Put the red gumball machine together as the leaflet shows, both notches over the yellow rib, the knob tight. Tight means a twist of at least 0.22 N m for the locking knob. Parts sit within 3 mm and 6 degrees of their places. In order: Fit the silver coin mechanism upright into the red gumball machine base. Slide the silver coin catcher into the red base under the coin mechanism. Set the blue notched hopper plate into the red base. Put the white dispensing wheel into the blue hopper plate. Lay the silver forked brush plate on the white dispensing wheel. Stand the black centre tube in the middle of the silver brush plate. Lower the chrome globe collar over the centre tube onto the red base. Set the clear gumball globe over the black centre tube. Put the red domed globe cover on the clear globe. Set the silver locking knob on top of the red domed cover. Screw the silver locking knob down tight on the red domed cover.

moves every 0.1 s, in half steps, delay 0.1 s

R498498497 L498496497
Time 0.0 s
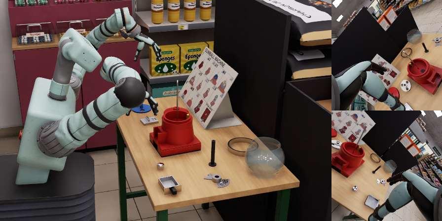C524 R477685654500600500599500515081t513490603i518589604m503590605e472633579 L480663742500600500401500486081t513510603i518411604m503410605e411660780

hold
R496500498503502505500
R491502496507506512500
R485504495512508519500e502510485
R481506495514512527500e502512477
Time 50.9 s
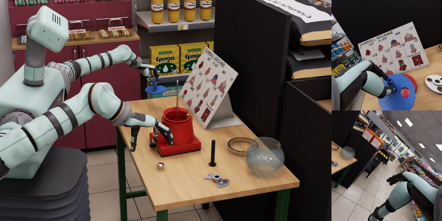C524 R489653536520597511597479508081t513490603i518589604m503590605e399638488 L488710795531590470415511448004t513472604i513450605m506463554e396680753

L554424439501526497500
L553424437499526498500
L550424436500526500500
L550424436500526500500
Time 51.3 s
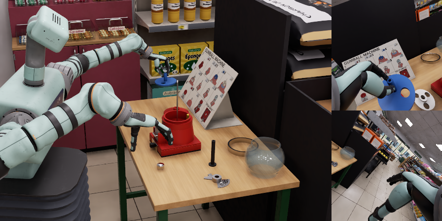C524 R489653536520597511597479508081t513490603i518589604m503590605e399638488 L498697783526590465408513464004t513472604i513450605m506462553e405672754

L545426432500526500500
L541428425500526500500
L532432419501526502500
L524438413501528502500
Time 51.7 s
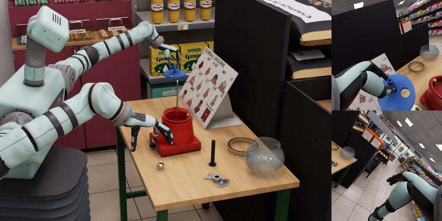C524 R489653536520597511597479508081t513490603i518589604m503590605e399637488 L510680766517590460402512486004t513472604i513450605m506462553e416664753

L512446406501530502500
L503452402498528501500
L496458399498530501500
L492464395498532501500
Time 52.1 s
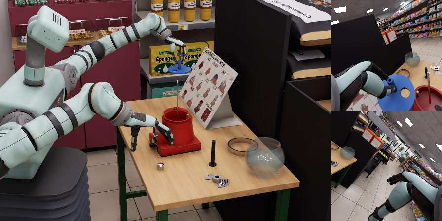C524 R489653536520597511597479508081t513490603i518589604m503590605e399637488 L514668746506591459401510507004t513472604i513450605m506462553e422658752

L491474398498536501500
L491486409500540500500
L492502434500534500500
L496520467498522501500
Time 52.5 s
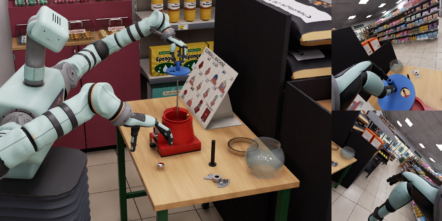C524 R489653536520597511597479508081t513490603i518589604m503590605e399637488 L512663725494591460406509533004t513472604i513450605m506462553e428657750

L496522490498510501500t501493498i501507498
Lt500496499i500504499
Lt500497499i500503499m500500501
Lm500501502
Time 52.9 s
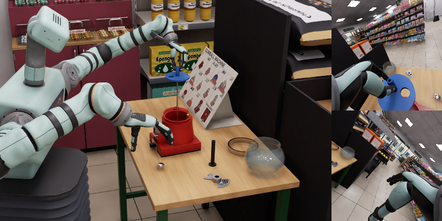C524 R489653536520597511597479508081t513490603i518589604m503590605e399637488 L512667721490591460410508543004t513472604i513449605m506462553e430660749

hold
Lm500500502
L497498499
L498502501
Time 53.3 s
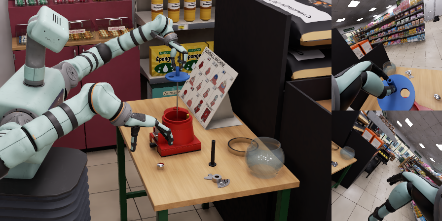C524 R489653536520597511597479508081t513490603i518589604m503590605e399637488 L512667721490591460410508542004t513473604i513449605m506463555e430660749

L498506501
L498508501
L497508499
L497508499
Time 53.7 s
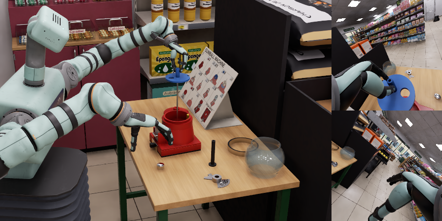C524 R489653536520597511597479508081t513490603i518589604m503590605e399637488 L512668721490591460410509542005t513473604i513449605m506463556e430661749

L497508499
L497506499
L497506499
L497506499
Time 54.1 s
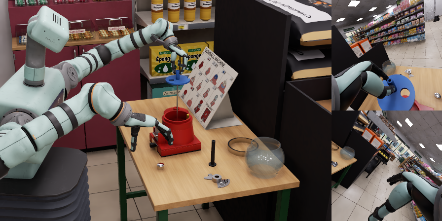C524 R489653536520597511597479508081t513490603i518589604m503590605e399637488 L512671721490591460410509542005t513473604i513449605m506463556e429662749

L497506499
L497506499
L497506499
L497506499
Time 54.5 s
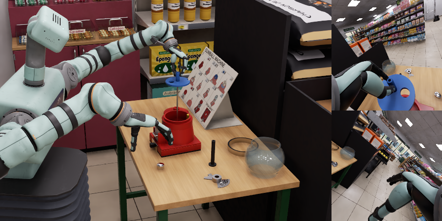C524 R489653536520597511597479508081t513490603i518589604m503590605e399637488 L512673721490591460410509542004t513473604i513449605m506463556e429663749

L497506499
L497508499t501498500
L499508498
L498506497501498502500
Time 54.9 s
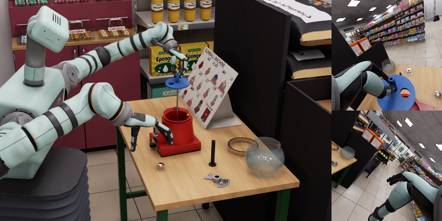C524 R489653536520597511597479508081t513490603i518589604m503590605e399637488 L512674721490591460410509542003t513472603i513450604m506463556e429664749

L498504497t501496499i500503499
L496500498500500500500t501495499i500504499m500500499
Lt501494499i501505499
Lt501493498i501506498m500500498
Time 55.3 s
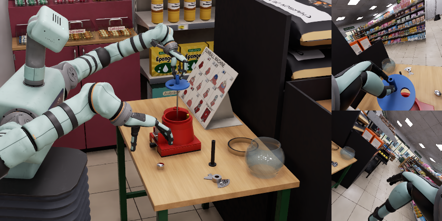C524 R489653536520597511597479508081t513490603i518589604m503590605e399637488 L512676721489591460409508542003t513472604i513451604m506463556e428665749

L498500497t502492497i501508497
L498520497m500500498
L498544497498500501500t502491498
L498570497497500502500t502491498
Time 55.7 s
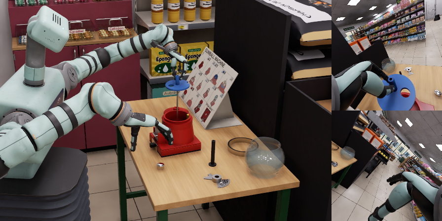C524 R489653536520597511597479508081t513490603i518589604m503590605e399637488 L512678721490591460410508542002t513471603i513451604m506463554e428666749

L499588498494502501500
L499596498494502501500
L499594498495500503500
L498576497
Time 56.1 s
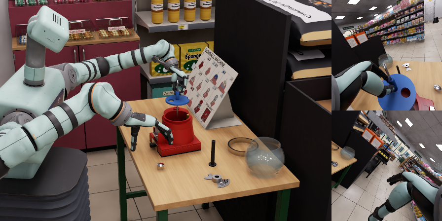C524 R489653536520597511597479508081t513490603i518589604m503590605e399637488 L512697722488589457410508542002t512471604i513451604m506463553e427677748

L496554498498500501500
L496528498
L498506497
L498498497
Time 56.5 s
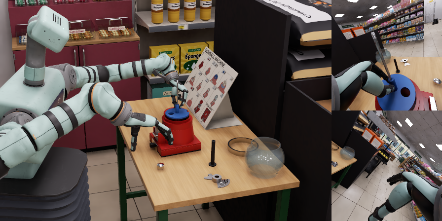C524 R489653536520597511597479508081t513490603i518589604m503590605e399637488 L512709722486588455410508542002t513471604i513451604m506463553e426684746

hold
hold
L499502498500496500500
L497506499498494501500
L496508498
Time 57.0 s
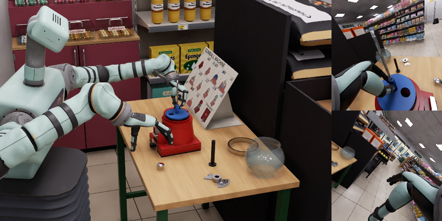C524 R489653536520597511597479508081t513490603i518589604m503590605e399637488 L512710722487588455409508541002t513471604i513451604m506463553e426684746

L498508497500498500500t503493498i501506499
L499506498t503494498i501505499
L499506498t503493498
L498508497t502491497i501508497
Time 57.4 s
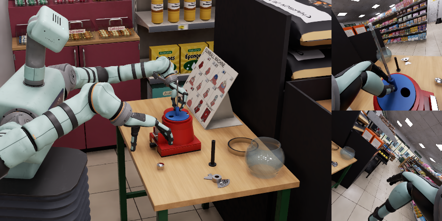C524 R489653536520597511597479508081t513490603i518589604m503590605e399637488 L512712722487588454408507539002t513471604i513451605m506463553e425685746

L498508497
L498508497
L498508497
L498508497i501507498
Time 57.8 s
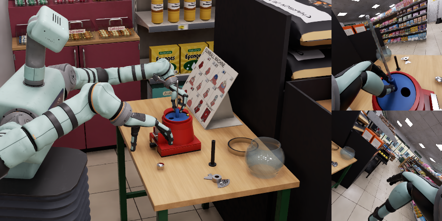C524 R489653536520597511597479508081t513490603i518589604m503590605e399637488 L512715722487588454408507539002t513471604i513451604m506463553e425687746

L498508497
L496508498
L498508497
L498508497
